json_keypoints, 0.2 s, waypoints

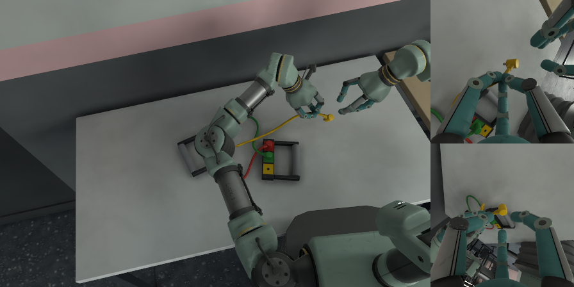R 540 -100 171, 5 51 -86, -93 -29 -23, 35, tips 0 -26 146, 22 13 146, -22 13 147. L 552 -12 141, -8 -55 -83, -20 -81 55, 0, tips 0 6 147, 8 -3 148, -9 -4 148. Base. Camera -56 301 1044, 50 2 -86, -8 -99 -7
{"right": {"points": [533.3, -162.0, 273.4, 565.2, -92.3, 177.0, 514.0, -108.6, 164.1], "thumb": [0.0, -25.5, 146.4], "index": [22.1, 12.6, 146.5], "middle": [-22.4, 12.8, 147.0]}, "left": {"points": [562.4, 53.7, 241.2, 550.2, -20.1, 146.9, 554.2, -3.6, 135.7], "thumb": [0.0, 5.8, 147.2], "index": [8.2, -3.3, 148.0], "middle": [-9.2, -3.7, 147.8]}, "base": [0.0, 0.0, 0.000]}

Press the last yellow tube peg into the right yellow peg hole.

{"right": {"points": [494.8, -128.1, 243.2, 556.1, -73.5, 151.4, 506.8, -83.9, 128.9], "thumb": [0.0, -25.6, 146.4], "index": [21.7, 12.3, 146.4], "middle": [-22.5, 12.9, 146.9]}, "left": {"points": [561.8, 54.1, 241.6, 549.8, -19.7, 147.1, 553.7, -3.5, 136.1], "thumb": [0.0, -5.1, 141.1], "index": [-7.4, 4.3, 138.4], "middle": [6.3, 3.7, 139.1]}, "base": [0.0, -0.1, 0.000]}
